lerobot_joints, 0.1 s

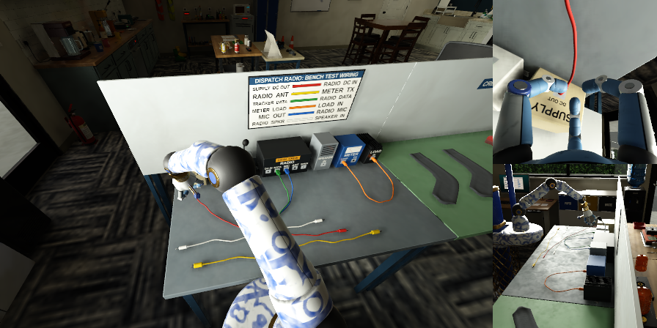R joints -23 48 11 78 -31 38 -40, 633 286 55, 37 1 -93, -3 100 0, 25, tips 0 -21 132, 18 10 132, -18 10 132. Torso joints 540. Base. Head -10 42. Camera 23 137 721, 73 -13 -67, -17 -99 0
{"j1.pos": -23.5, "j2.pos": 48.3, "j3.pos": 11.5, "j4.pos": 78.3, "j5.pos": -31.2, "j6.pos": 38.4, "j7.pos": -40.0, "grip.pos": 18, "thumb_x.pos": 0.0, "thumb_y.pos": -20.9, "thumb_z.pos": 132.4, "index_x.pos": 17.6, "index_y.pos": 10.4, "index_z.pos": 132.1, "middle_x.pos": -17.8, "middle_y.pos": 10.1, "middle_z.pos": 132.3, "t1.pos": 539.9, "forward.pos": 0.0, "left.pos": 0.0, "turn_left.pos": 0.0, "pan.pos": -9.9, "tilt.pos": 42.1}

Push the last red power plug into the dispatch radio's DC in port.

{"j1.pos": -24.3, "j2.pos": 43.3, "j3.pos": 11.0, "j4.pos": 84.7, "j5.pos": -31.2, "j6.pos": 37.3, "j7.pos": -37.6, "grip.pos": 19, "thumb_x.pos": 0.0, "thumb_y.pos": -21.5, "thumb_z.pos": 132.4, "index_x.pos": 19.3, "index_y.pos": 10.8, "index_z.pos": 132.1, "middle_x.pos": -18.9, "middle_y.pos": 11.1, "middle_z.pos": 131.9, "t1.pos": 539.9, "forward.pos": 0.0, "left.pos": 0.0, "turn_left.pos": 0.0, "pan.pos": -9.9, "tilt.pos": 42.1}
